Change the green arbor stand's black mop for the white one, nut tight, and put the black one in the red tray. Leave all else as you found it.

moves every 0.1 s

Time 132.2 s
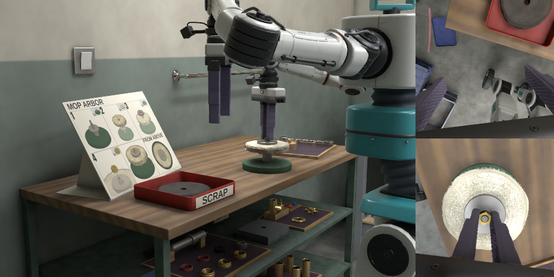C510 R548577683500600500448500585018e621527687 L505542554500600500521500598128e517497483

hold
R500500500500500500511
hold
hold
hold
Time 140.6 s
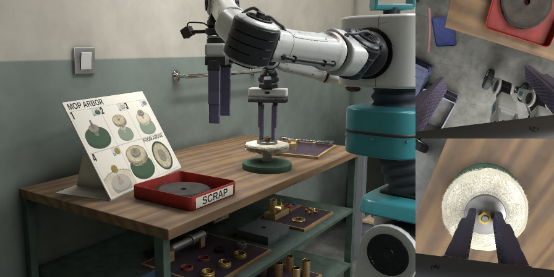C510 R548578683500600500402500519029e622524688 L505542554500600500521500598128e517497483

R500500500500447500500
R500500500500447501500
R500500500500447500500
R500500500500447500500
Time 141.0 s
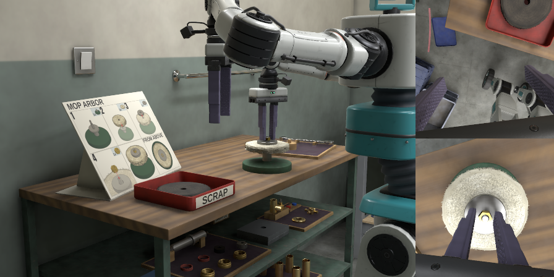C510 R548578683500600499418500443029e622521689 L505542554500600500521500598128e517497483

R500499500500446500500e501493502
R500500500501446500500
R500500500501447501500
R500500500500447500500
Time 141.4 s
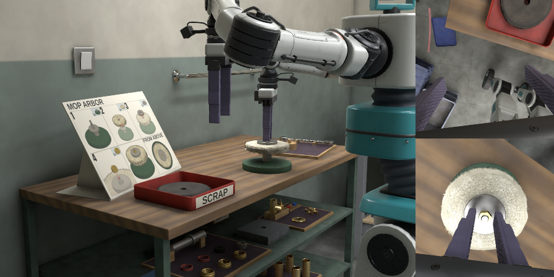C510 R548578683500600500485500401029e623519690 L505542554500600500521500598128e517497483

R500499500500447500500
R500500499500447500500e501493502
R500500500500447500500
R500500501500447500500
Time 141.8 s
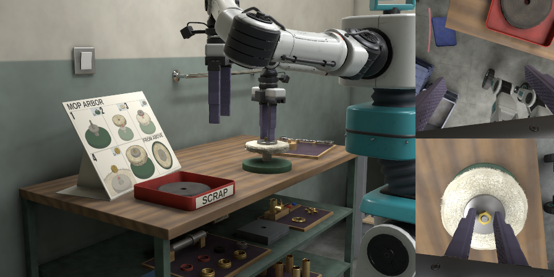C510 R548577683500600499561500421029e623517691 L505542554500600500521500598128e517497483

R500500500500447500500
R500500500501447501500
R499500500500447501500
R500500500500447500500e500494501
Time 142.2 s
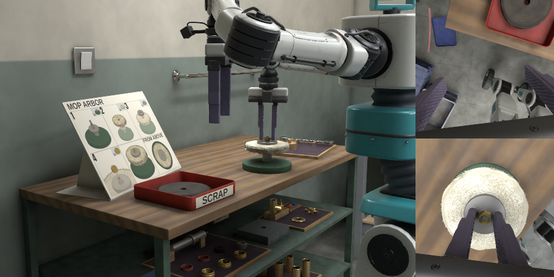C510 R548577683500600499599500489029e623516691 L505542554500600500521500598128e517497483

R500500500500446500500
R500500500500446500500
R500500501500447500500
R500500500500447501500
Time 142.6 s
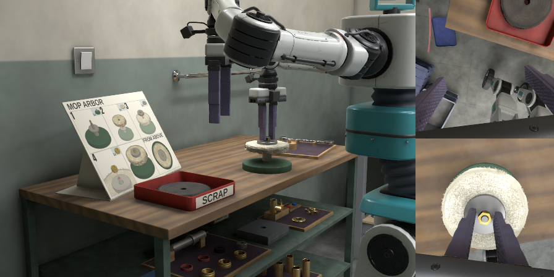C510 R548578683500600499577500564029e623514691 L505542554500600500521500598128e517497483

R500500500500459501500e503495502
R500500500500480500500
hold
hold
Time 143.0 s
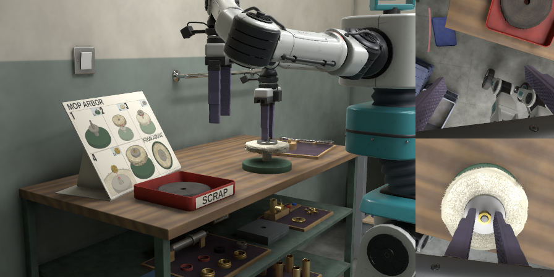C510 R548578683500600499547501588029e623513691 L505542554500600500521500598128e517497483

R500500500500501500471
hold
hold
hold
hold
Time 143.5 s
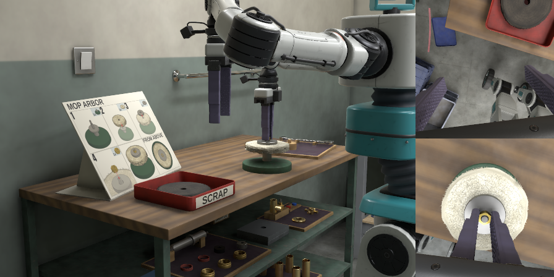C510 R548578683500600499548501588018e623513691 L505542554500600500521500598128e517497483

hold
R500500500500512500500
R500500500500533500500
R500500500500548500500
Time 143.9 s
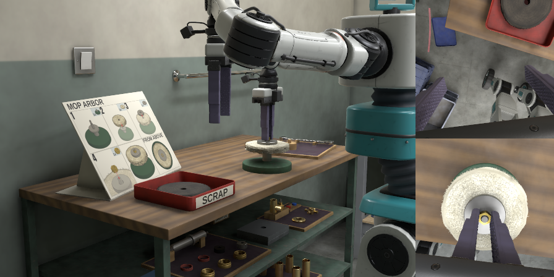C510 R548578683500600499567500574018e623514691 L505542554500600500521500598128e517497483

R500500500500553500500
R500500500500553500500
R500500500500553500500e500501500
R500500500500553500500
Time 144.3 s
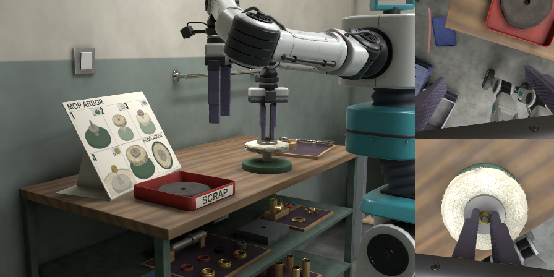C510 R548578683500600500600500504018e623515691 L505542554500600500521500598128e517497483

R500500500500553500500
R500500500500553500500
R500500500500553500500
R500500500499553500500e498503499
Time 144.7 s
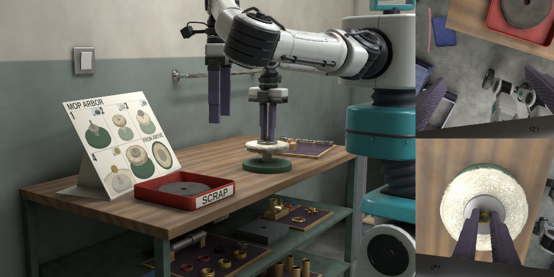C510 R548578683500600500572500431018e623517691 L505542554500600500521500598128e517497483

R500500500499554500500
R499500500500554500500
R499500500500553500500e499502499
R499500500499553500500
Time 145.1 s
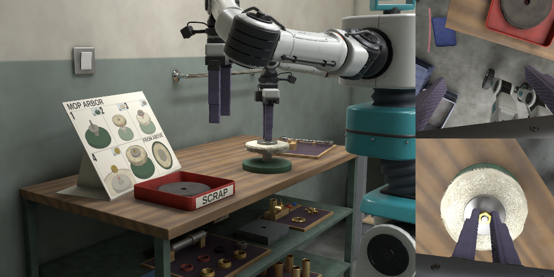C510 R548578683500600500500500400018e623519690 L505542554500600500521500598128e517497483

R499500500499553500500
R499500501500553500500
R499500501500553500500
R499500501500554500500e500503499
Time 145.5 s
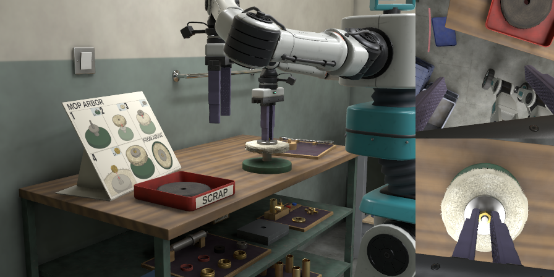C510 R548578683500600500428500431018e622521689 L505542554500600500521500598128e517497483

R500500501500554500500
R500500501500553500500
R500500501500553500500
R500500501500553500500
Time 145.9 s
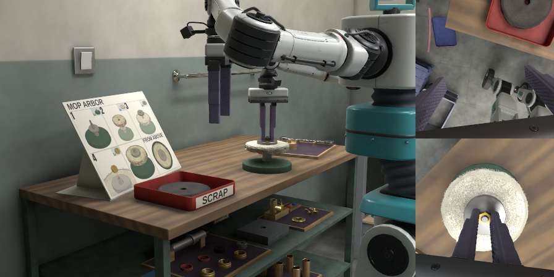C510 R548578683500600500400500504018e622523688 L505542554500600500521500598128e517497483

R500500501500553500500e500503499
R500500501500554500500
R500500501500554500500
R500500501500541500500
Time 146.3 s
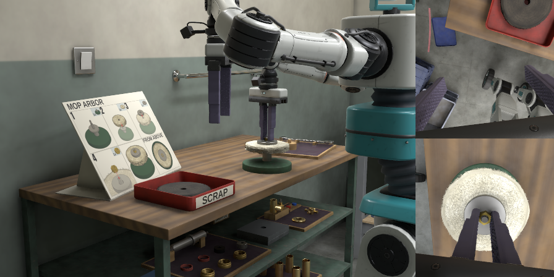C510 R548578683500600500434500575018e621526687 L505542554500600500521500598128e517497483

R500500501500520500500
hold
hold
R500500501500499500511
hold
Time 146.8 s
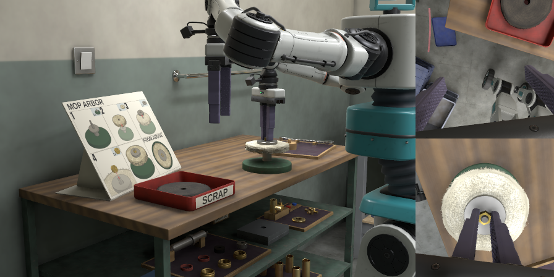C510 R548578683500600500448500585018e621527687 L505542554500600500521500598128e517497483

hold
hold
hold
hold
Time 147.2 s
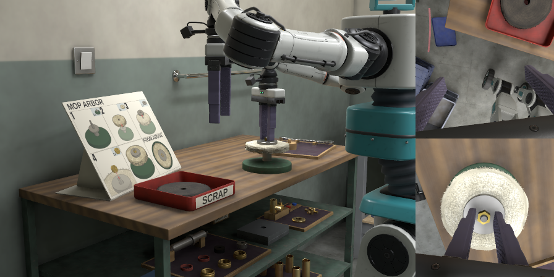C510 R548578683500600500448500585029e621527687 L505542554500600500521500598128e517497483

R500500499500496500500
R500500499500478500500
R500500500500458500500
R501500500500448500500e503492504
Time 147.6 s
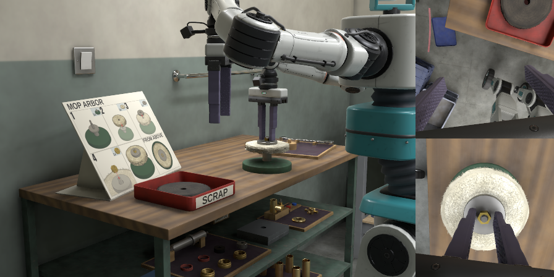C510 R548578683500600500417500556029e621526687 L505542554500600500521500598128e517497483

R500500500500447500500
R500500500500447500500
R500500500500447500500
R500500500500447500500
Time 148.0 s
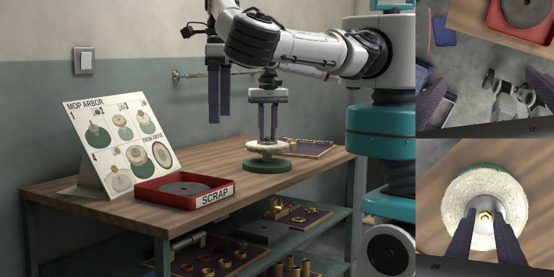C510 R548578683500600500402500479029e622523689 L505542554500600500521500598128e517497483

R500500500500447500500e501492503
R500500500500446500500
R500500500500446500500
R500500500500447500500
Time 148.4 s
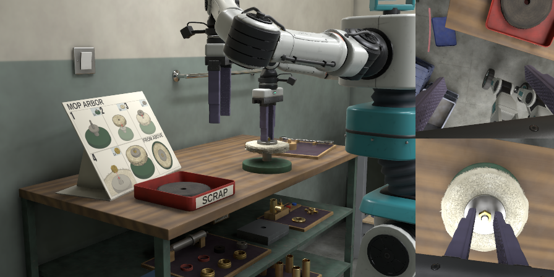C510 R548578683500600500448500415029e623520690 L505542554500600500521500598128e517497483

R500500500500447500500
R500500500500447500500e501492502
R500500500500447500500
R500499500500447500500
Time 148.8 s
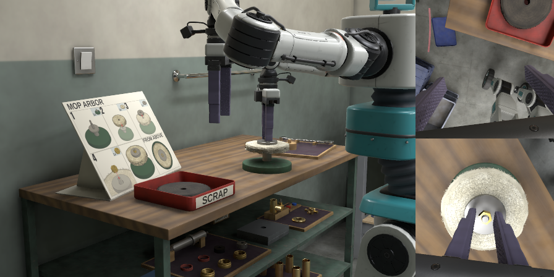C510 R548578683500600499525499403029e623518690 L505542554500600500521500598128e517497483

R500500500500447500500
R500500500500447501500
R500500500501447501500
R500500500501447500500
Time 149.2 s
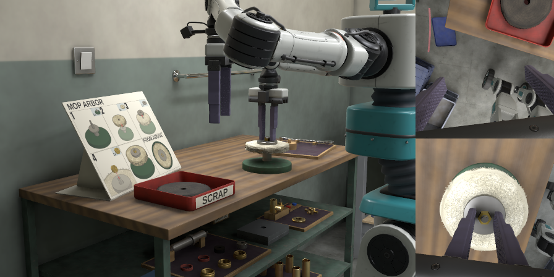C510 R548578683500600500587500451029e623517691 L505542554500600500521500598128e517497483

R500500500500447500500e499493501
R500500500500446500500
R500500501500446500500
R500500500500447501500
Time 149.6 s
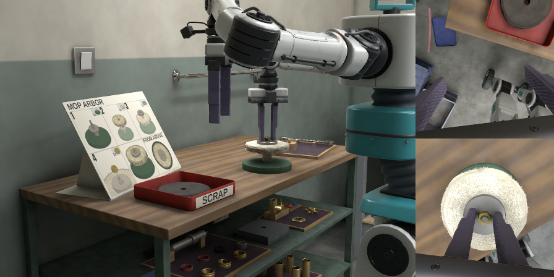C510 R548578683500600500596500529029e623515691 L505542554500600500521500598128e517497483

R500500500500447501500
R500500500500447500500
R500500500500451500500e500493501
R500500500500469500500
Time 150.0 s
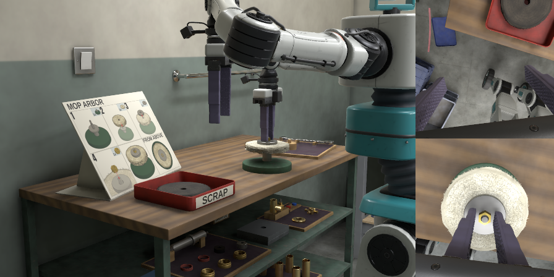C510 R548578683500600500551500586029e623513691 L505542554500600500521500598128e517497483

hold
hold
R499500500500500500471
hold
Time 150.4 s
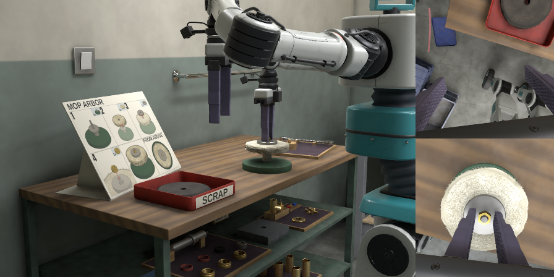C510 R548578683500600499548500588029e623513691 L505542554500600500521500598128e517497483

R500500500
hold
hold
hold
